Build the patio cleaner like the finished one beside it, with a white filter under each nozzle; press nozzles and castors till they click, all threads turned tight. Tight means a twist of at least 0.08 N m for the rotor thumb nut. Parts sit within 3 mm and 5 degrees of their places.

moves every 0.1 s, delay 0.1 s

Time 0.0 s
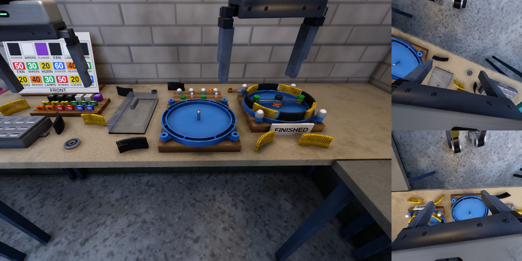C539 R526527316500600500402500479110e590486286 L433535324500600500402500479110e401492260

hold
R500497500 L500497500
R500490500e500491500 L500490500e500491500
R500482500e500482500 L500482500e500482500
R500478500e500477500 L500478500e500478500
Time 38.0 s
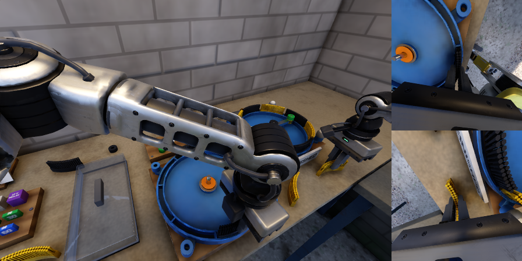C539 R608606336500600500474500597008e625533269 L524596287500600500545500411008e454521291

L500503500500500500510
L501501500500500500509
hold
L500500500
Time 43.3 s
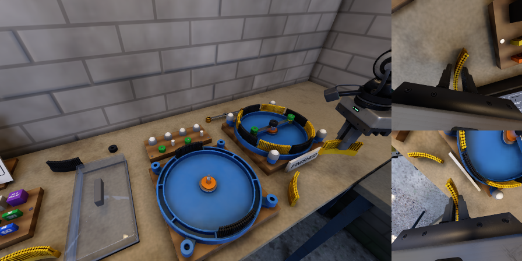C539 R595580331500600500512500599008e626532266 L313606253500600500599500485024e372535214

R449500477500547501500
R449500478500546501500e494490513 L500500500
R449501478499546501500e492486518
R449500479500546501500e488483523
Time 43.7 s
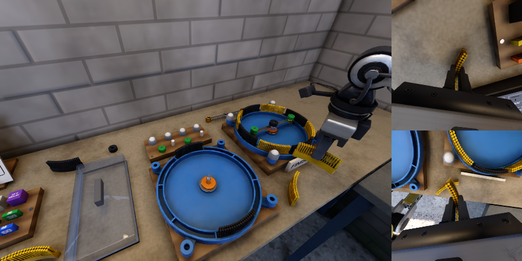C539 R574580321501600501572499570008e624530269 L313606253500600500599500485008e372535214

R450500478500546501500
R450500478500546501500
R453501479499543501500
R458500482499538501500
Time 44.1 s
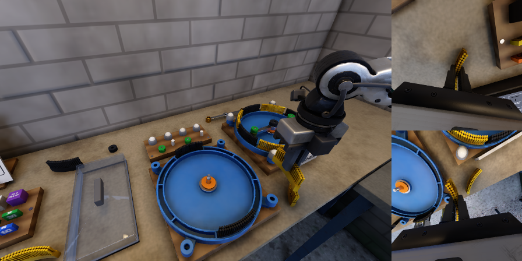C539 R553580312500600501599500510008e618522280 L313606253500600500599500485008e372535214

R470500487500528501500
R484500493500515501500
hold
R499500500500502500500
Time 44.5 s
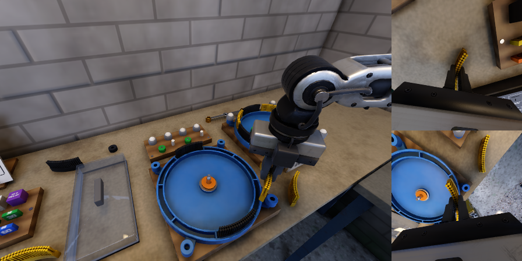C539 R540580306500600500595500470008e610517289 L314606253500600500599500485008e372535214

hold
R500500500500500500500
hold
hold
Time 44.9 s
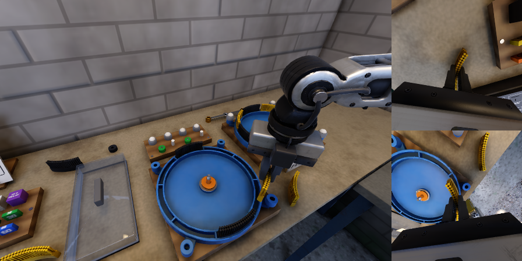C539 R540580306500600500595500469008e610517290 L313606253500600500599500485008e372535214

R500508500 L500494500
R499517500 L500484500
R499528500 L503464501
R499533500 L510448502500499500500
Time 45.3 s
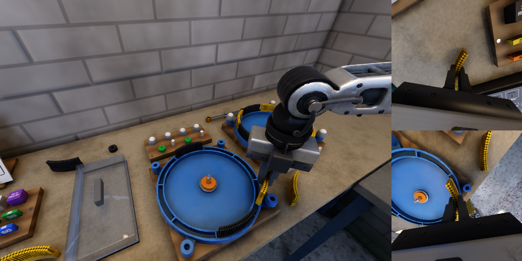C539 R539584306500600500595500469008e609519290 L314601253500600500599500485008e372534213

R500527500 L527446506500497500500
R501516500 L545455510499494500500
R500507500 L557473514499492500500
R500502500 L564489517500491499500
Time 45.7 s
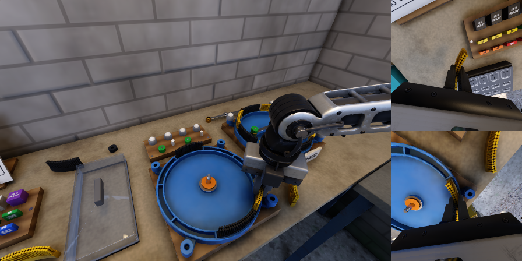C539 R539594306500600500595500469008e608523293 L327580257499600500600501491008e373535203

L566499519500491499500
L567501520500491499500e503505494
L567501521500491499500e500503501
L567501521500491499500e498499507
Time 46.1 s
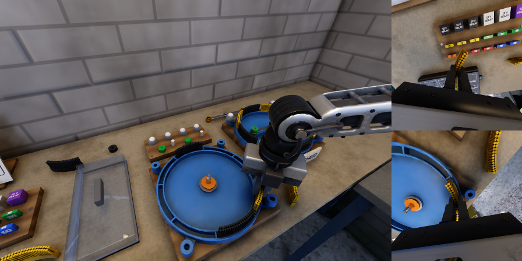C539 R539595306500600500595500469008e608523293 L354579265499600500600501504008e375537197

L568502519499492498500
L569502517500492498500
L569501515500491499500
L568501513500491499500
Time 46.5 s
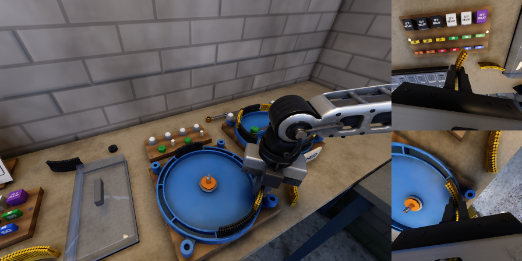C539 R539595306500600500595500469008e608523293 L382579273499600500599501516008e374536201

L569501512500491499500
L569501511500491499500
L569501510500491499500e501479549
L569501509499491498500e505477555
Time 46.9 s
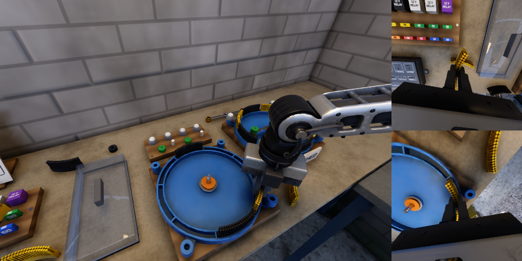C539 R539595306500600500595500469008e608523293 L410579279498600501596501529008e372531215

L569501507499491499500
L570502504499491499500
L571501502500491499500
L571501502500491498500e538480567
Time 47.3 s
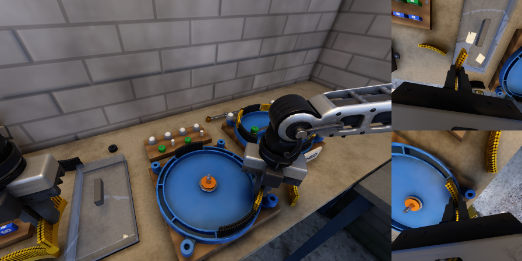C539 R539594306500600500595500469008e608523293 L439579282499600500591501541008e376521241

L570501501499491499500e547480565
L570501502499491499500e554484560
L570501503500491499500e560488553
L567501504500492499500e561492544
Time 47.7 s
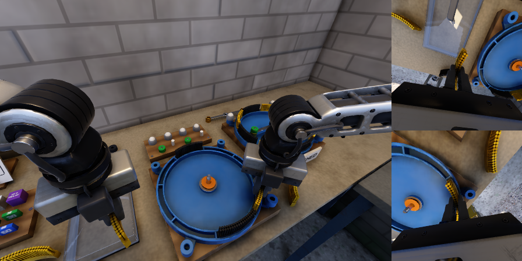C539 R539595306500600500595500469008e608523293 L468579283499600500585501552008e395513268

L554501504499493499500e551496531
L539502503499495499500e537498519
L521501501500497499500
L508501500
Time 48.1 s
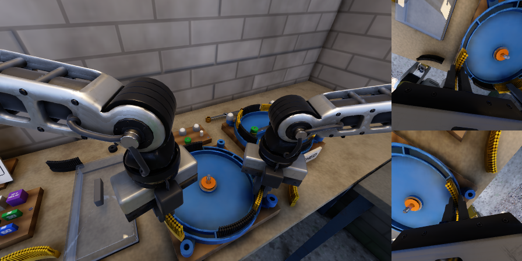C539 R539595306500600500595500469008e608523293 L488580285499600500580501560008e416510282

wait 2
L500500500
hold
R500501500
R500504500
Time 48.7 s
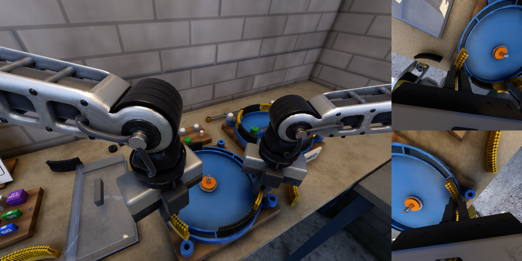C539 R539595306500600500595500469008e608523293 L489580285500600500580500560008e418510283

R500507500
R500506500
R500503500500500500510
R500500500500500500509
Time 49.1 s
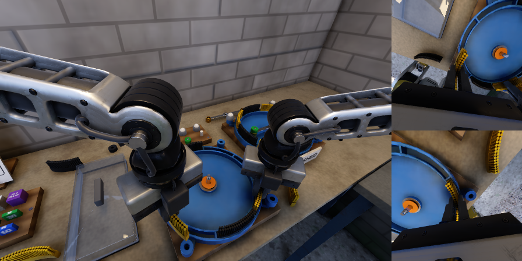C539 R539597306500600500595500469008e608524293 L489580285500600500580500560008e418510283

R500500500
hold
R500499500
R500492500
R501483500500499500500
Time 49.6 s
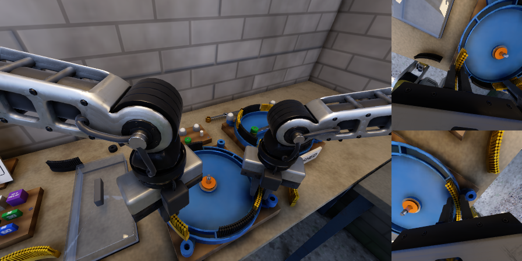C539 R539597306500600500595500469017e608524293 L489580285500600500580500560008e418510283

R504476502499492500500e506489492
R510473504499482500525
R518482507499467500500
R525493509499455500500
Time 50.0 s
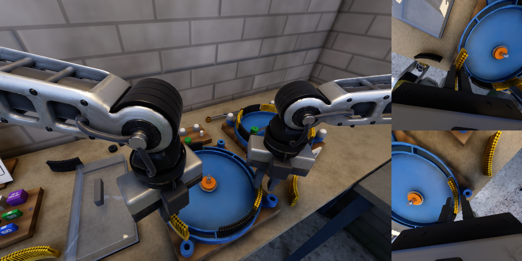C539 R541588307500600500598500481034e611521290 L489580285500600500580500560008e418510283

R528499511499448501500
R529500512499446501500
R530501512499445501500
R530501512499445502500e510506482
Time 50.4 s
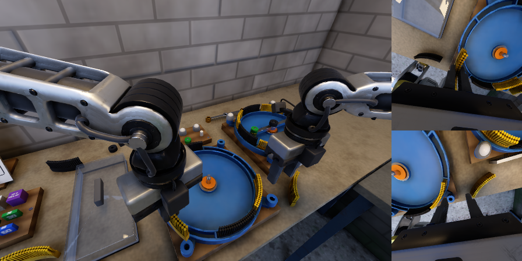C539 R552586311499600498587502550042e618525281 L489580285500600500580500560008e418510283

R527500510498449502500
R523499509499456502500
R515500506500470501500
R508500503500485501500
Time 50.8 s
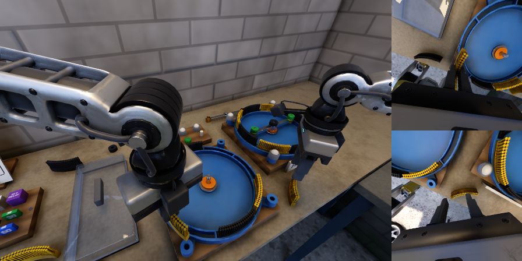C539 R564586316499600495532505595042e622528275 L489580285500600500580500560008e418510283

R502500501500495500500
hold
hold
hold
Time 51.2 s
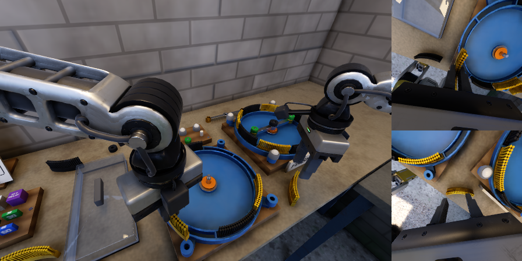C539 R566586316499600495518505598042e622528274 L489580285500600500580500560008e418510283

hold
B495500495
B488500485
B478501474
R502500498 B469501464
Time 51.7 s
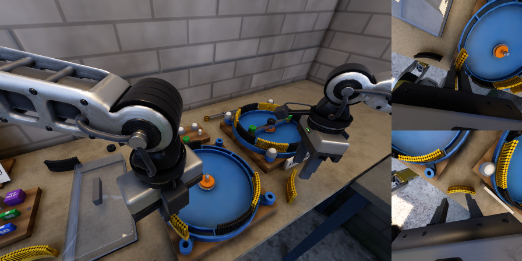C539 R566586316499600495519505598042e622528273 L489580285500600500580500560008e419510283

B461501454
L501499499 B454502445
B448503438
R500499499 B442504432
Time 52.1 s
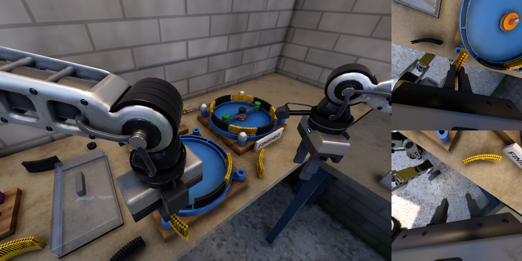C539 R566586316499600495519505598042e622528273 L489580285500600500580500560008e418510283

L500500499 B438504426
B435505422
B433505420
L500500500 B432505419
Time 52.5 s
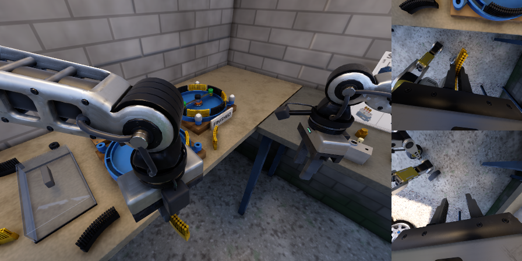C539 R566586316499600495519505598042e622529273 L489580285500600500580500560008e418510283

B433505419
R500500500 B435505421
B437505425
B441504430
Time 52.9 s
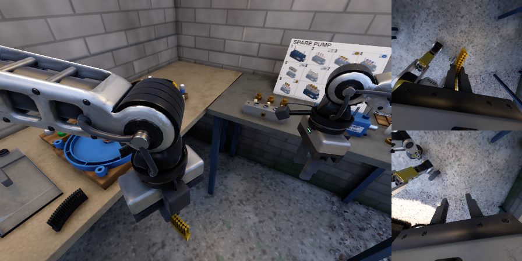C539 R566586316499600495519505598042e622529273 L489580285499600500580500560008e419510283

B447503436
B453502444
L499500501 B460502452
B468502462
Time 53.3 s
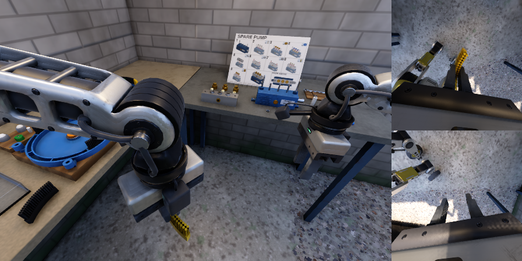C539 R566586316499600495519505598042e622529273 L489580285499600500580500560008e419510284

R499500501 B477501472
B486500482
L499501501
R499500501 B504500499
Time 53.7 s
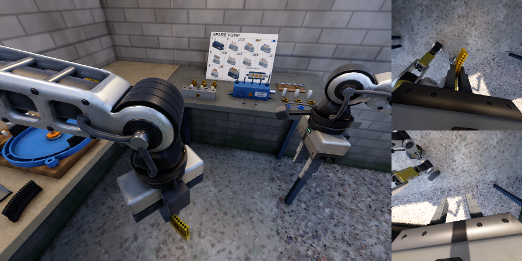C539 R566586316499600495519505598042e622529274 L489580285500600500580500560008e419510284

B513500501
L499500501 B522500500
B531500500
R500501501 B539500500
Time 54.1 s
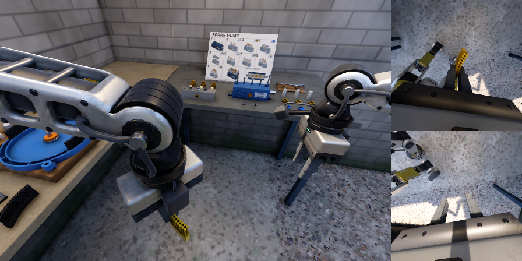C539 R566586316499600495519505598042e622528274 L489580285500600500580500560008e418510284

B547500500
B554500500
B560500500
B564500500
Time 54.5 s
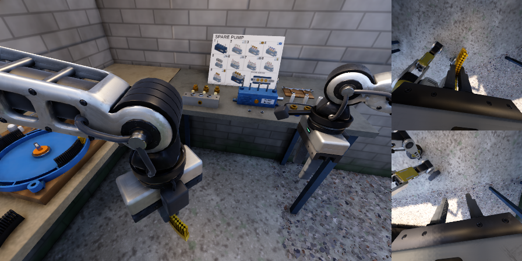C539 R566586316499600495519505598042e622528274 L489580285500600500580500560008e418510283

B568500500
B570500500
B571500500
B570499500
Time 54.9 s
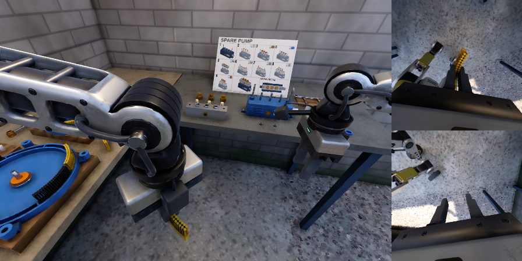C539 R566586316499600495519505598042e622528274 L489580285500600500580500560008e418510283

B569499500
B567500500
B563501500
B557500500
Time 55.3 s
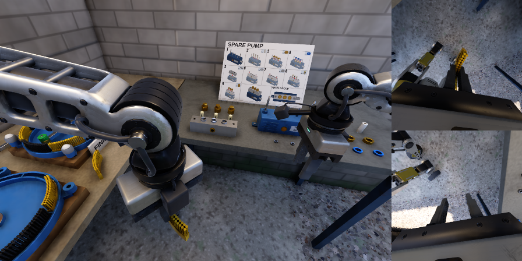C539 R566586316499600495519505598042e622528273 L489580285500600500580500560008e418510283

B551500500
B544500500
B536500500
B528500500
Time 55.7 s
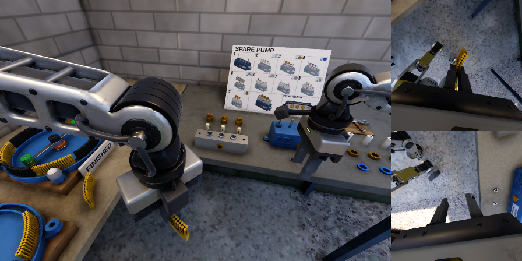C539 R566586316499600495519505598042e622528273 L489580285500600500580500560008e418510283

B519500500
B510500500
B503500502
B500500507
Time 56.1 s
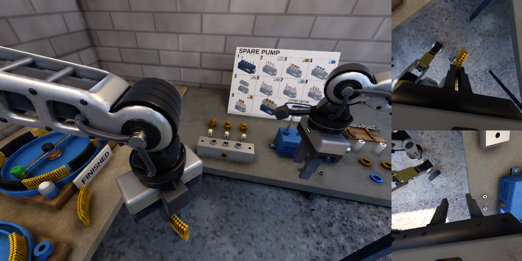C539 R566586316499600495519505598042e622528273 L489580285500600500580500560008e418510283

B501500514
B504500521
R499500501 B506500528
B506500535
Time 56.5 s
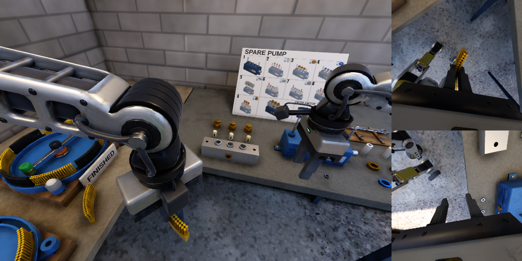C539 R566586316499600495519505598042e622528274 L489580285500600500580500560008e418510283

R499500500500499500500 B507500542
R500500500 B508500548
B509500554
R500500501 B510501559
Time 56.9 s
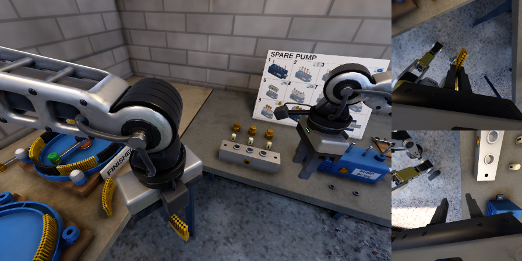C539 R566586316499600495518505598042e622528274 L489580285500600500580500560008e418510283

L499500500 B510501564
R499500500 L499500500 B511501569
B512501573
B513501576
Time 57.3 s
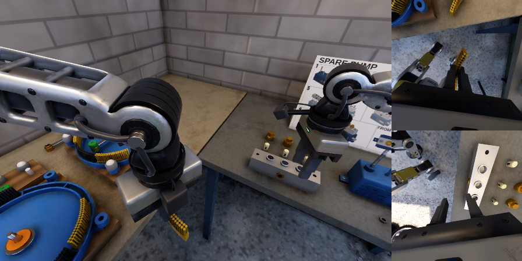C539 R566586317499600495518505598042e622528274 L489580285500600500580500560008e418510283

B513501579
B513501582
B513501584
L499500500500499500500 B513501585
